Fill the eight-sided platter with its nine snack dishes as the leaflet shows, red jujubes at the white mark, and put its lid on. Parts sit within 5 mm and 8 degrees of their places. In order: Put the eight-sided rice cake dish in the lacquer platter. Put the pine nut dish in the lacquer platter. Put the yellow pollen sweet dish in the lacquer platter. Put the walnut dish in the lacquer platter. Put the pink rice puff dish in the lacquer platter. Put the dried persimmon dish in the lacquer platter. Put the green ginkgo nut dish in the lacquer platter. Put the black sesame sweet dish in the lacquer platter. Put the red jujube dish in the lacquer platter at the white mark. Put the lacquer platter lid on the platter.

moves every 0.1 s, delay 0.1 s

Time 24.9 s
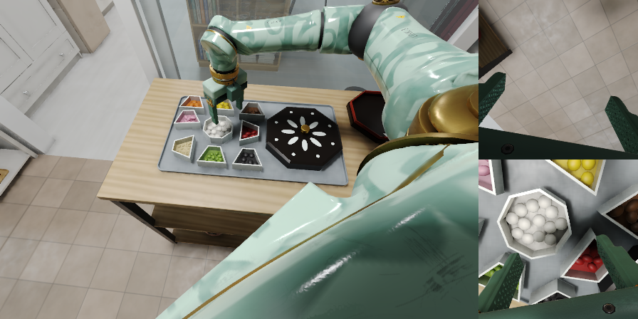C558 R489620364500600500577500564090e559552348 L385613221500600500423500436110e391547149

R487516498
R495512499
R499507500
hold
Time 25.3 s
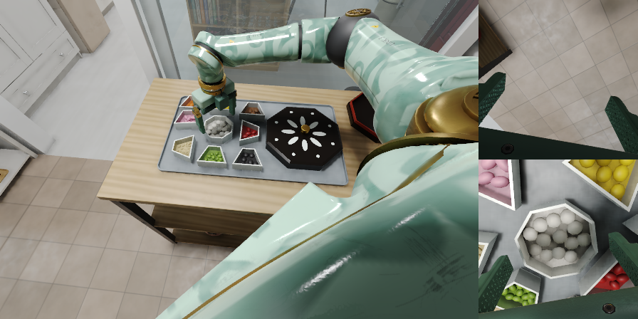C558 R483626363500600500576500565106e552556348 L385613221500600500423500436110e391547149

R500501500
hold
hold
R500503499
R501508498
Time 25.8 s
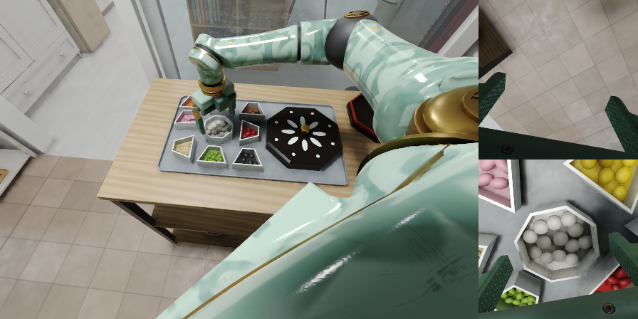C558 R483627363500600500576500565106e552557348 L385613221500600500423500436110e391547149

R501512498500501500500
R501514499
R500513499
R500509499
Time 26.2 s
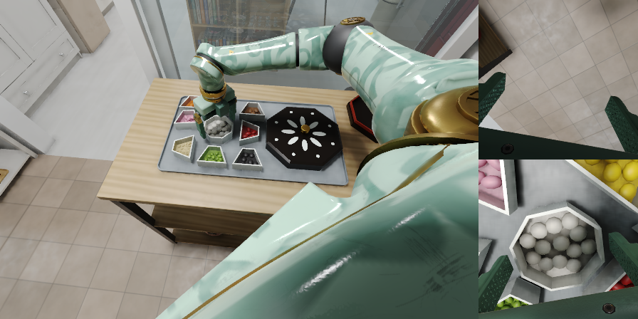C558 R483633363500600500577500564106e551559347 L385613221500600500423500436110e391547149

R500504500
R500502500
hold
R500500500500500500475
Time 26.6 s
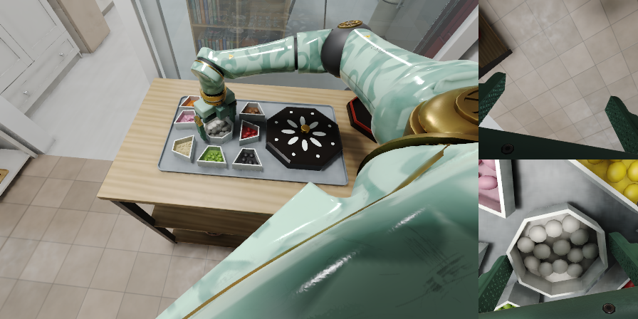C558 R483634363500600500577500564106e551560347 L385613221500600500423500436110e391547149

hold
hold
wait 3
R501497499
R501492499
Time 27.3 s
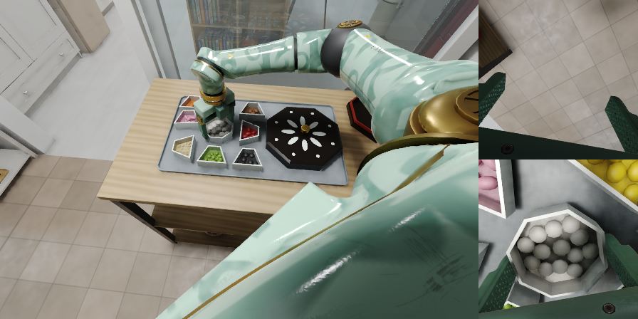C558 R483634363500600500577500564092e551560347 L385613221500600500423500436110e391547149

R500485500
R500480500
R503477500
R506476501
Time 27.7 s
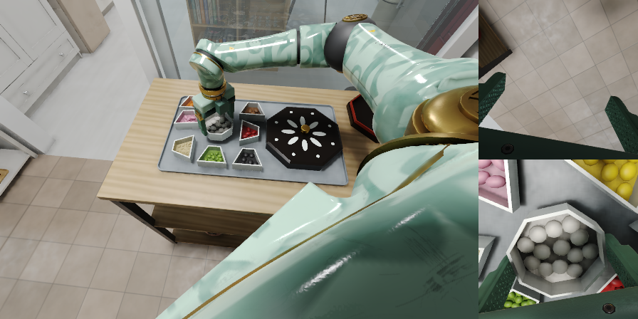C558 R483630363500600500577500564092e552557348 L385613221500600500423500436110e391547149

R514477502
R524479503
R536484504
R546489505
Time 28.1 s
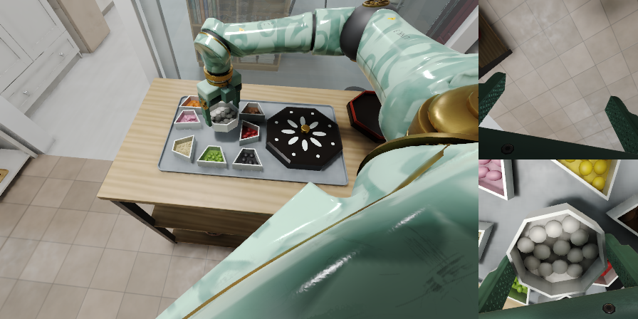C558 R489619363500600500577500564092e559552348 L385613221500600500423500436110e391547149

R556495507
R562499508
R565500508
R566500508
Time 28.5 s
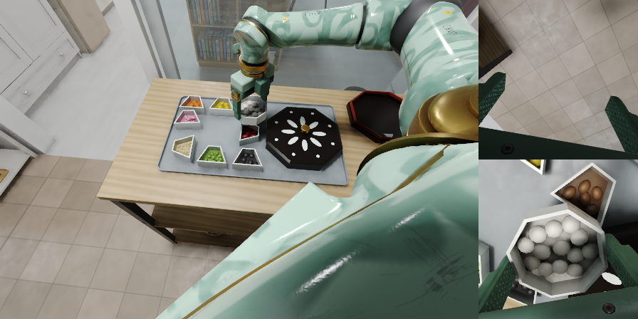C558 R512616366500600500577500564092e579547343 L385613221500600500423500436110e391547149

R566500507
R566500508
R566500508
R566500508
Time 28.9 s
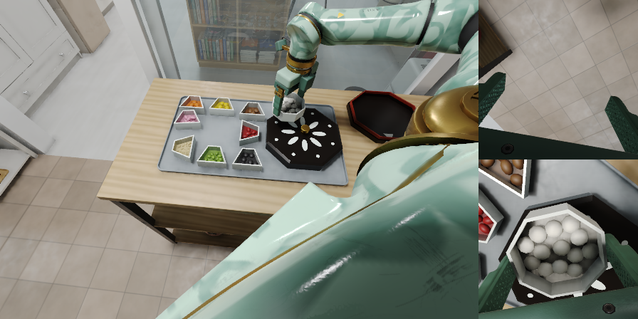C558 R540616370500600500577500564092e598542331 L385613221500600500423500436110e391547149

R566500508
R566500508
R566500508500499500500e517493477
R566500509e514495479
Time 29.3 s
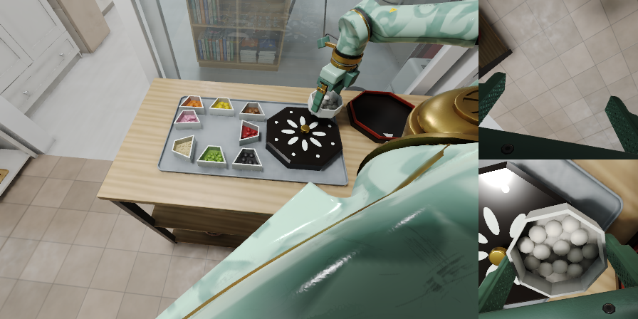C558 R569616373500600500577500564092e610536319 L385613221500600500423500436110e391547149

R566500509e510496484
R565500508e507497488
R562501508
R559502508
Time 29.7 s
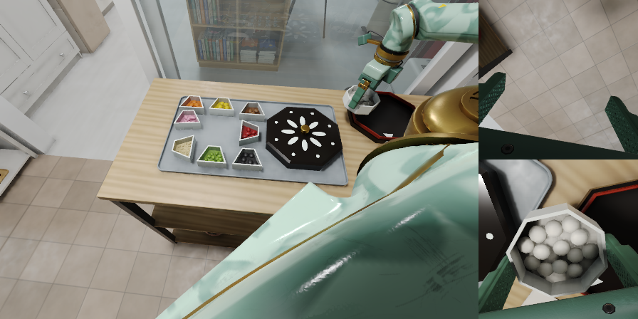C558 R594616376499600500576501565092e614535312 L385613221500600500423500436110e391547149

R551506507
R541511505
R529515503
R519516503
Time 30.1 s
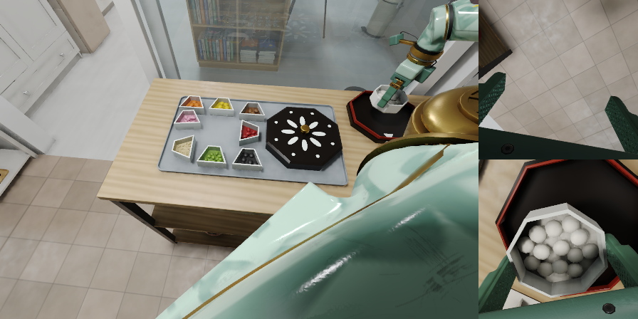C558 R620618380499600500576501565092e613536313 L385613221500600500423500436110e391548149

R509513502
R503509500
R500505499
hold
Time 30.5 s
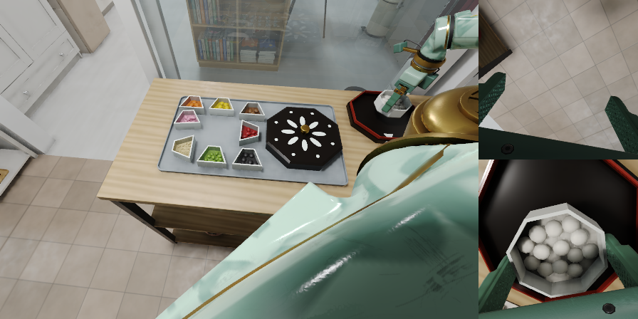C558 R625624380500600500576500565092e611538316 L385613221500600500423500436110e391548149

hold
R500500500
hold
R500503499500501500500
R501505498500502500500
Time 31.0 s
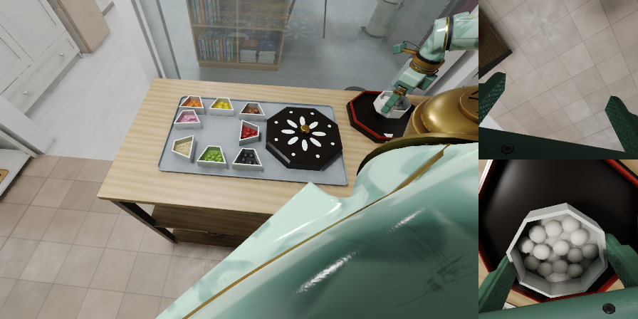C558 R625624380500600500576500565092e611538317 L385613221500600500423500436110e391548149

R501506499500502500500
R500505499
R500505499
R500506499
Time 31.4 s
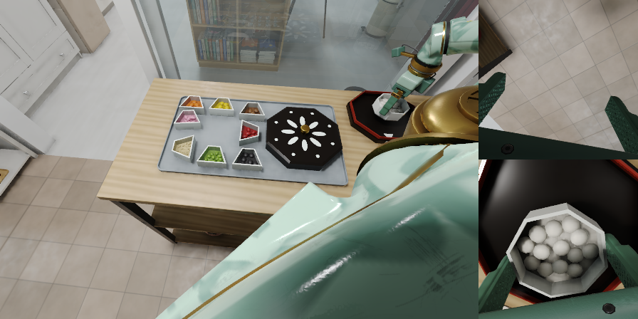C558 R625627380500600500578500563092e610539317 L385613221500600500423500436110e391548149

R500506500
R500505500
R500505500
R500506500
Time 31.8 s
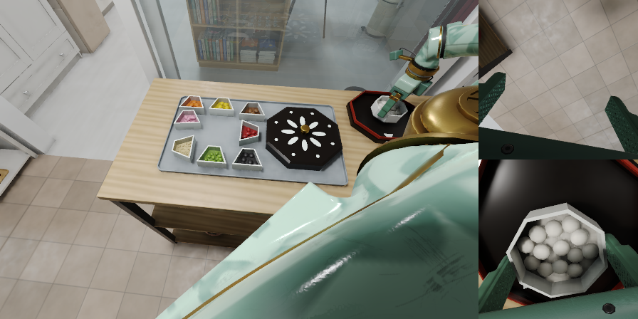C558 R625629380500600500578500563092e610539318 L385613221500600500423500436110e391548149

R500506500
R501506499
R500505499
R500505500
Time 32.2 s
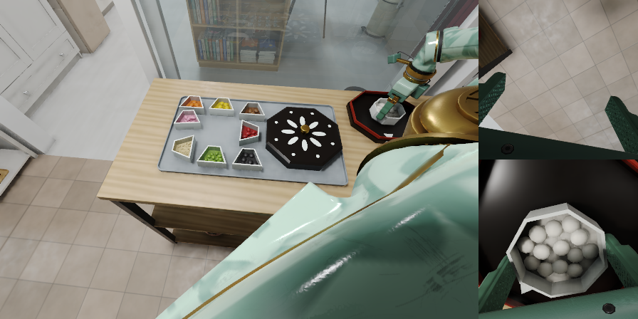C558 R626632380500600500578500563092e609540320 L385613221500600500423500436110e391548149

R500505500
R500504500
R500503500
hold
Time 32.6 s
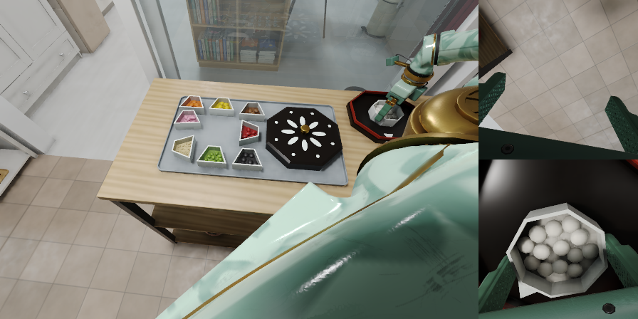C558 R625634380500600500578500563092e608541321 L385613221500600500423500436110e391548149

hold
R500501499500501500514
hold
hold
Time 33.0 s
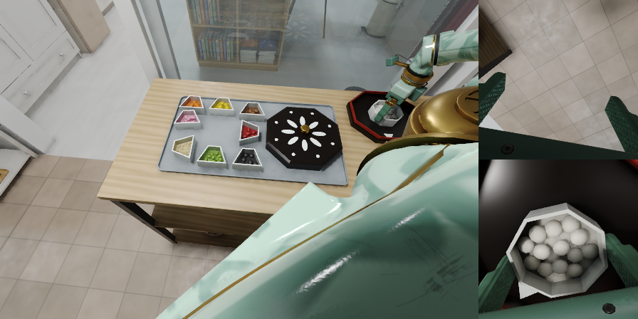C558 R625634380501600500578499563105e608541321 L385613221500600500423500436110e391548149

hold
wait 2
R500497500
R500492500
R499487500
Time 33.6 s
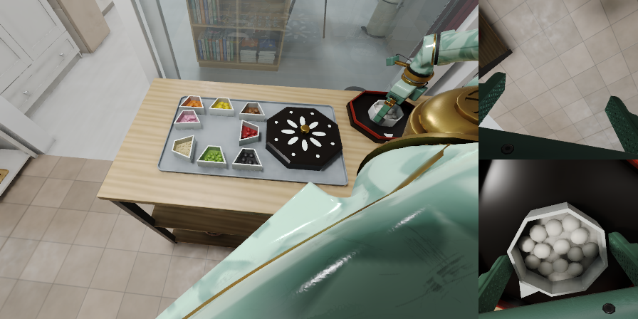C558 R625634380500600500578500562106e608541320 L385613221500600500423500436110e391548149

R497482499
R491480498500501500500e510494486
R483479496500502500500
R472480493500503500500
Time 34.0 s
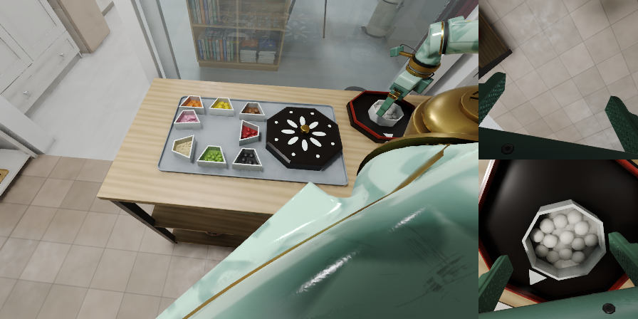C558 R624626379500600500579500562106e611538316 L385613221500600500423500436110e391548149

R462483490499505500460
R451489489499506500460
R443495487500507500460e503498495
R439499485500508501460e501500498
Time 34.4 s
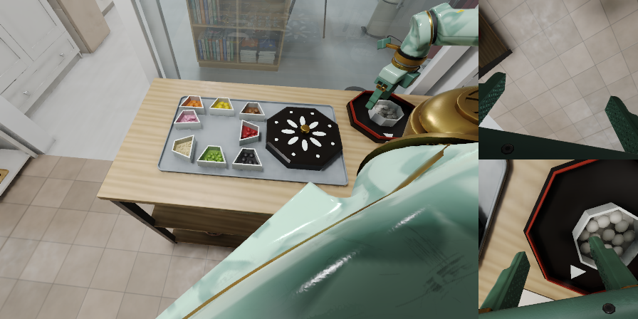C558 R605618375501600500583499555065e615534310 L385613221500600500423500436110e391547149

R437500485499508501460e496502507
R436501485499508501485e494505511
R435501485500508501500
R436501484500508500500
